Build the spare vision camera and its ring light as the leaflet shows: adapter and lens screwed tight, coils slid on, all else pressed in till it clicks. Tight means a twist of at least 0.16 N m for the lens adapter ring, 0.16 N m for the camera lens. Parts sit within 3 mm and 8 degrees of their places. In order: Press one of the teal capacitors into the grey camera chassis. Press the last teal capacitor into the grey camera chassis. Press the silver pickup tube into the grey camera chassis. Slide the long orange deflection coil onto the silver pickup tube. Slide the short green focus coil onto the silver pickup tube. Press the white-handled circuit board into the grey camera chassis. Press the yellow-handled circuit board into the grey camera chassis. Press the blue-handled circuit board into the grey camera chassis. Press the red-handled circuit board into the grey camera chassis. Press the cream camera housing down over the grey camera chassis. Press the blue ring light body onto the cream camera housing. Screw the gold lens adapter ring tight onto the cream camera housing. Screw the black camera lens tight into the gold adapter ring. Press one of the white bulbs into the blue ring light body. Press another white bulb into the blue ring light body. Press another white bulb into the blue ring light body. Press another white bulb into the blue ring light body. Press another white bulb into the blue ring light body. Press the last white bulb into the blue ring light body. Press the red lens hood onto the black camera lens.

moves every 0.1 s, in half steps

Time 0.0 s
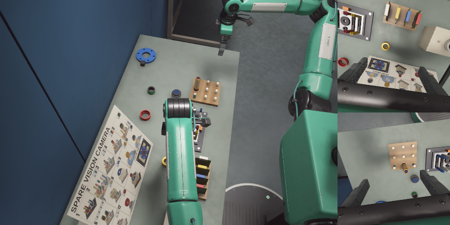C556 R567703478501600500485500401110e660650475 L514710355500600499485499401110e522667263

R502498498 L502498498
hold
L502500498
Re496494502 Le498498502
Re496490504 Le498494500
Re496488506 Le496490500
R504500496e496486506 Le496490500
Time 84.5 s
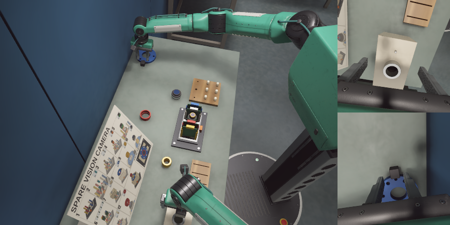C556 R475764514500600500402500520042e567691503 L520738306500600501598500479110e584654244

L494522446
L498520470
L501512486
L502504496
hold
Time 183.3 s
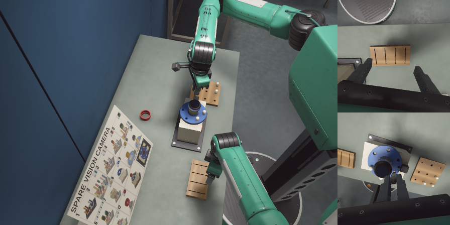C556 R535712415501600501472499596013e558665507 L552734342500600500458500409090e573648256

R461514413500450500500
R466550427500460502500
R478578454498474502500
R492584481498488502500
R500568496
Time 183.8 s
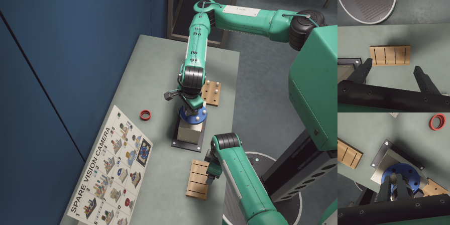C556 R528728401500600501447499585013e548673492 L552734342500600500458500409090e573648256

R502546500
R502522500
R504506500500500500500
hold
hold
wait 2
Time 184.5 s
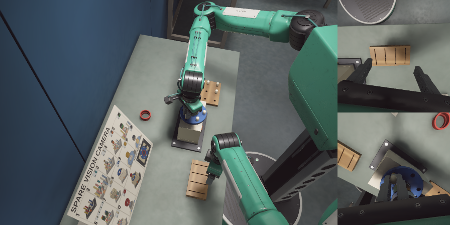C556 R528732402500600501447499585013e549676492 L552734342500600500458500409090e573648256

hold
R502498502
hold
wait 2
R506502500
R508504501498500500500
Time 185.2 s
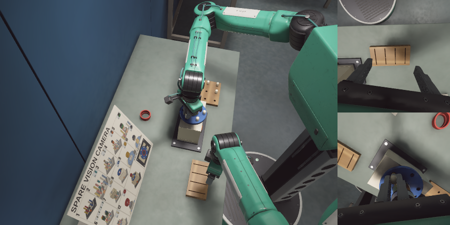C556 R529732402500600501447500585013e549676492 L552734342500600500458500409090e573648256

R506508502
R502510502
R502518500
R502528502
R502524500
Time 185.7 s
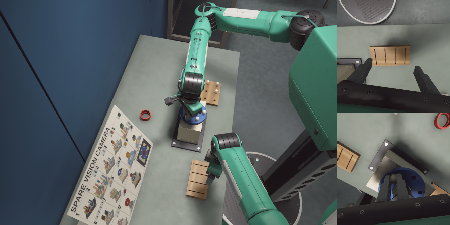C556 R529736402500600500447500585013e550677493 L552734342500600500458500409090e573648256

R504518502
R504520502
R504518502
R504508502
R504500502
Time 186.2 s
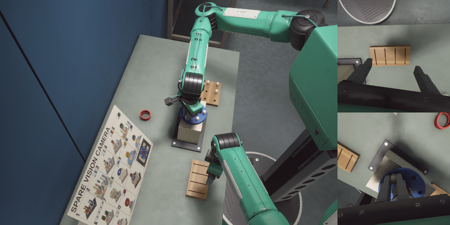C556 R529736402500600500447500585013e550677492 L552735342500600500458500409090e573648256

R504498502
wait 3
R504496502
R504494502
hold
hold
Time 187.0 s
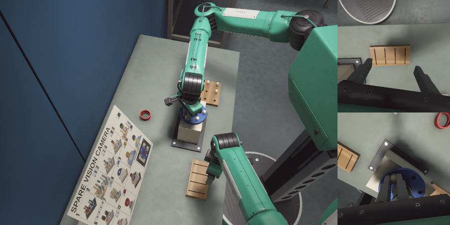C556 R529736402500600500447500585013e550677492 L552734342500600500458500409090e573648256

R504494502500500502510
R504494502500500502508
hold
hold
R500484498
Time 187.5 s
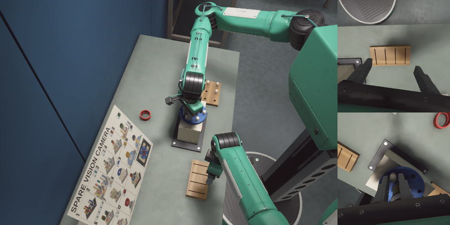C556 R529735402499600500447500585021e550677493 L552734342500600500458500409090e573648256

R502460498
R506432504500502500500
R511412513500504500500e495458512
R523416534500512500507e511456533
R537442561502520500500
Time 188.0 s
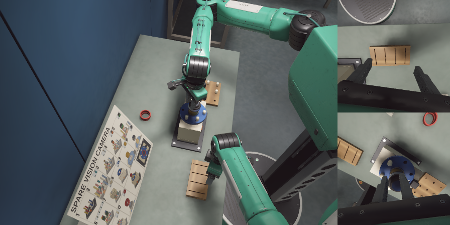C556 R532717407499600500453500588028e550669497 L552734342500600500458500409090e573648256

R549476580500528498500
R555504588500530498500
R557524588500530500500
R555534582500528500500
R556542578502528498500
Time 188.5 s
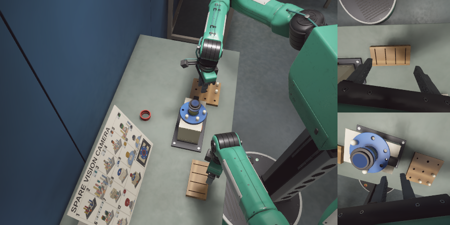C556 R546721430499600500478500598028e570664517 L552734342500600500458500409090e573648256

R556548574502528498500
R556552572500528500500
R556556570500526500500
R556560568500526500500
R555564564500524500500
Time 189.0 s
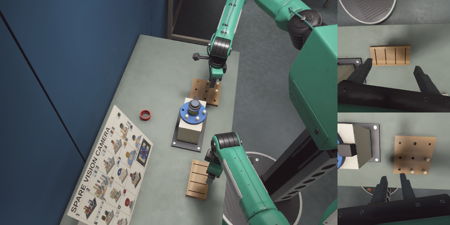C556 R560736449500600500503500600028e593657531 L552734342500600500458500409090e573648256

R551566558500524500500
R551570554500522500500
R546570548500520500500
R539568541500516500500
R528560528500512500500
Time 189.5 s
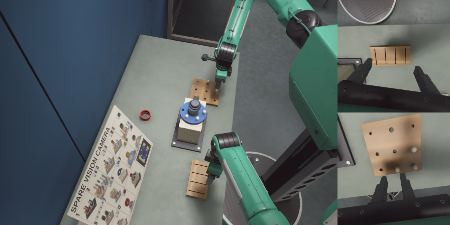C556 R572755463500600500521500598028e604650535 L552734342500600500458500409090e573648256

R515544513
R508526503502502500500
hold
hold
hold
hold
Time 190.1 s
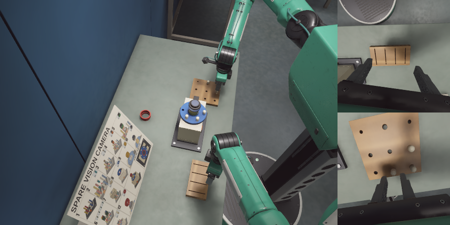C556 R573760464500600500523500597028e603652534 L552734342500600500458500409090e573648256

R502522500
R502544498
R502550498
R502540498
R504522498
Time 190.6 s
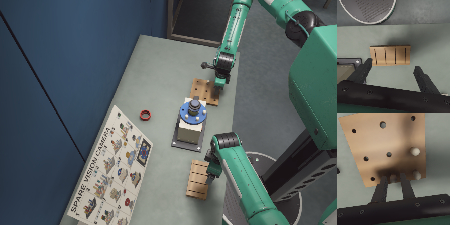C556 R573768464501600500522500597028e599658533 L552734342500600500458500409090e573648256

hold
hold
R502498500500500502472
hold
hold
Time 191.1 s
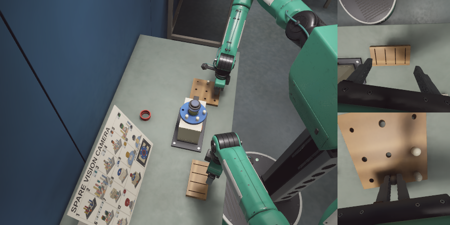C556 R573770464500600500522500597013e599659533 L552734342500600500458500409090e573648256

R502498498
R502494498
R502474498
R502450500
R502422500
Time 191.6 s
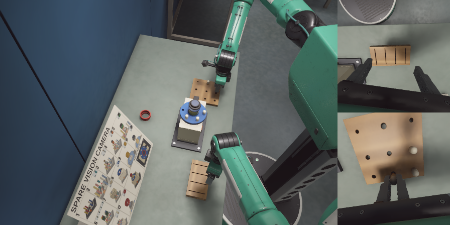C556 R573763464499600500522500597013e601655534 L552734342500600500458500409090e573648256

R502404498
R490396495
R473404490
R449412484
R430426478
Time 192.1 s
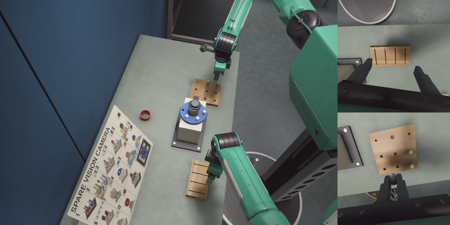C556 R565738462499600500523500597013e608645535 L552734342500600500458500409090e573648256

R417436469
R414446459
R418454448e418548473
R423460440500500500500
R424464432
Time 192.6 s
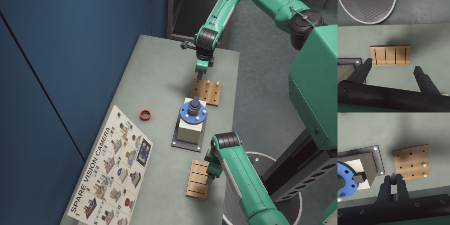C556 R543726449500600500523500597013e591656530 L552734342500600500458500409090e573648256

R434474423
R441480412
R450486408
R458494403
R468506402
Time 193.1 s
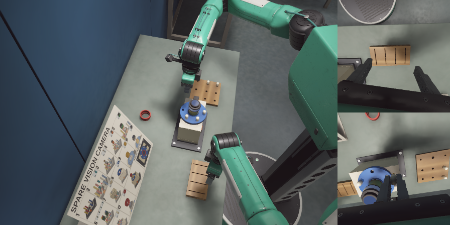C556 R528723426500600500523500597013e566667513 L552734342500600500458500409090e573648256

R479522411500500500500e432532427
R488534429e451530440
R497538458e475524464
R501532482
R502516498
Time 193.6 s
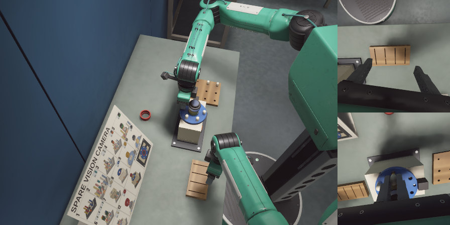C556 R525732413501600501523499597013e555674501 L552734342500600500458500409090e573648256

R502504500
hold
hold
hold
R504502498
R504508498502500500500
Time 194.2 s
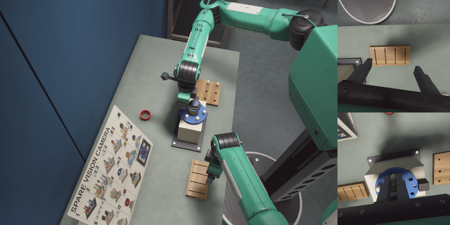C556 R525732413500600500523500597013e555675500 L552734342500600500458500409090e573648256

R504512500
R502512500
R502516498
R504520498
R504518500
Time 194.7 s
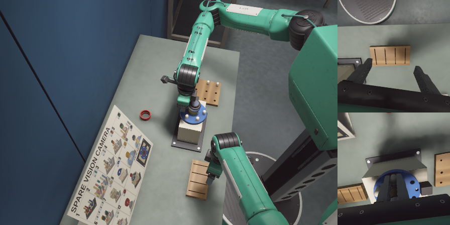C556 R525736413501600501523499597013e555676500 L552734342500600500458500409090e573648256

R502516500
R502516500
R502514500
R502506500
R502496500
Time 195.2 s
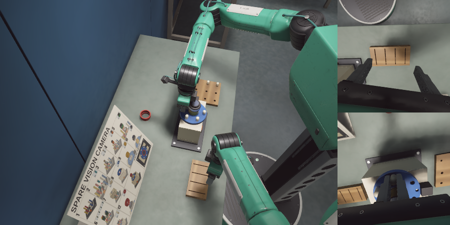C556 R525736413500600501523499597013e555677500 L552734342500600500458500409090e573648256

R502494500
hold
hold
hold
R502494500500500500510
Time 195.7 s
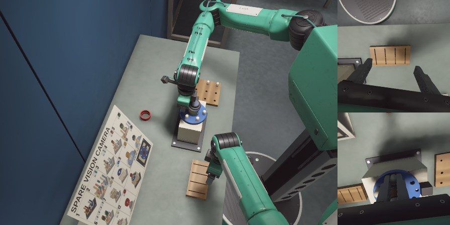C556 R525736413500600501523499597013e556677500 L552734342500600500458500409090e573648256

R502494500500500500508
hold
hold
R504494498
R502474498
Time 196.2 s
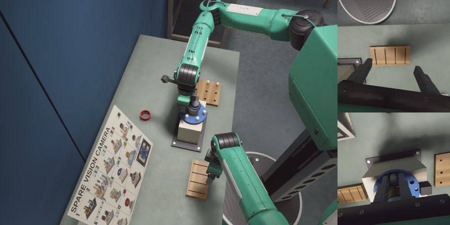C556 R525735413500600501523499597021e555676500 L552734342500600500458500409090e573648256

R504448500
R509422507500504500500
R516412521500512500507
R530430548500526500500
R544462571500540500500
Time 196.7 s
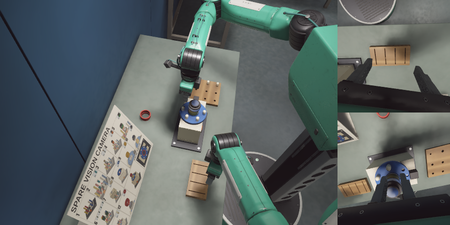C556 R528718418500600501532499595028e558669505 L552734342500600500458500409090e573648256

R553494584500548500500
R553516588500550500500
R551534582500548498500
R548542578500546498500
R548548578500546500500
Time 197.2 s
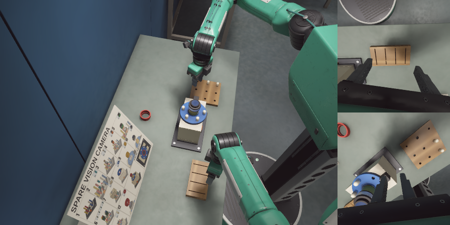C556 R541723440501600500570499572028e580662524 L552734342500600500458500409090e573648256

R548550576500546500500
R546552575500544500500
R546554575500542500500
R544558571500540500500
R542562569500540500500
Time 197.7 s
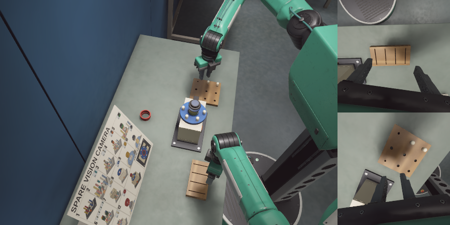C556 R553738461500600500592500538028e601651534 L552734342500600500458500409090e573648256

R542564567500540500500
R539566563500538500500
R535564557502532500500
R530558544502526502500
R520546528500518502500
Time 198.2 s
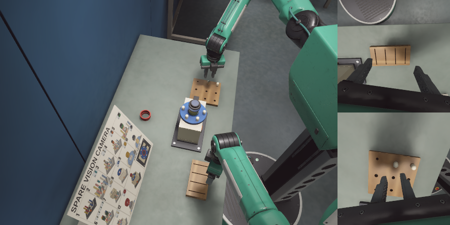C556 R563755477500600500600500507028e608645536 L552734342500600500458500409090e573648256

R511530513500508500500
R504514504
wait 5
R502498498
hold
hold
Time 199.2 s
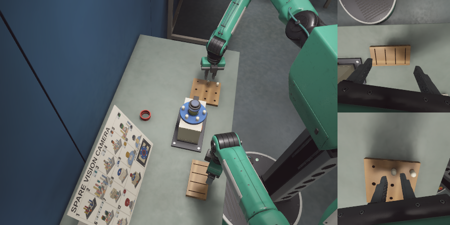C556 R564760479500600500600500504028e608646535 L552734342500600500458500409090e573648256

R502522498
R502544498
R502550498
R500540498
R502522498
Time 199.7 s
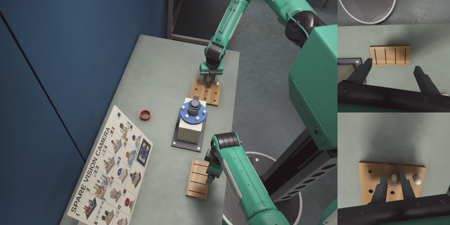C556 R563769479500600500600500504028e604652534 L552734342500600500458500409090e573648256

hold
hold
R504496500500502500472
hold
hold
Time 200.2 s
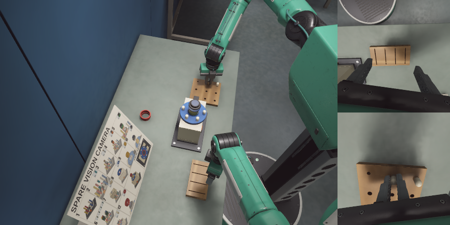C556 R564770479500600500600500503013e603652534 L552734342500600500458500409090e573648256

R502498498
R502494498
R502472496
R500446494
R492422481
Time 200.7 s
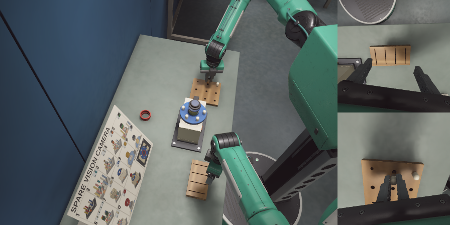C556 R563763478500600500600500503013e605649535 L552734342500600500458500409090e573648256

R485410463
R476410446
R469418434
R464426425
R459430419
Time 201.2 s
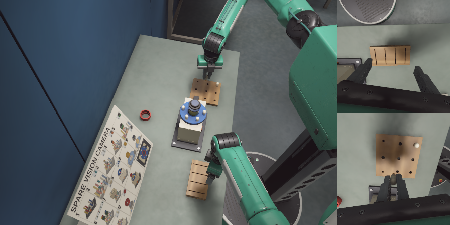C556 R555741462500600500600500503013e603650534 L552734342500600500458500409090e573648256

R459438417e430550476
R459442413e417548467
R457448411e406548453
R454456407
R452466406
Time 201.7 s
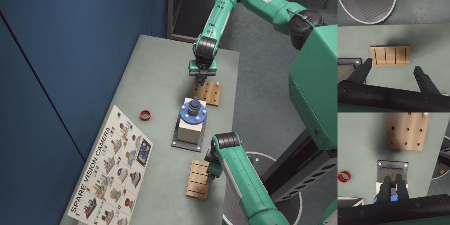C556 R542727438500600500600500503013e582662525 L552734342500600500458500409090e573648256

R454476407
R457496415
R466516428
R480528455
R495528482
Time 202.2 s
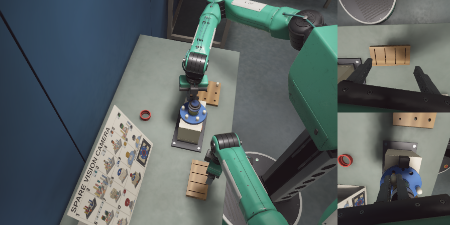C556 R533730421501600500600499503013e563673509 L552734342500600500458500409090e573648256

R502518496
hold
hold
R502498500502500500500
hold
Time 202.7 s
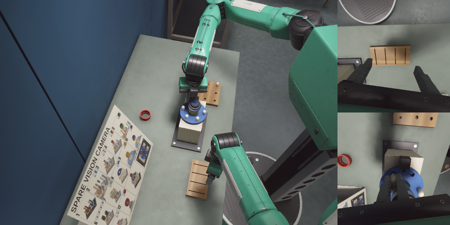C556 R533732421500600501600500503013e563674509 L552734342500600500458500409090e573648256

hold
R502502500
R502506498
R502510498
R502512498
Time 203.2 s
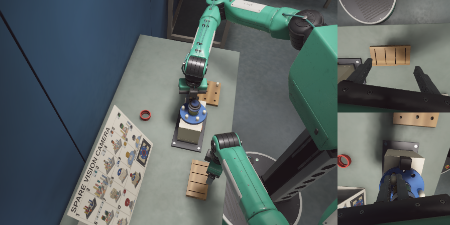C556 R533734421500600501600500503013e563675508 L552734342500600500458500409090e573648256

R502516500
R504524500
R502530500
R500516498
hold
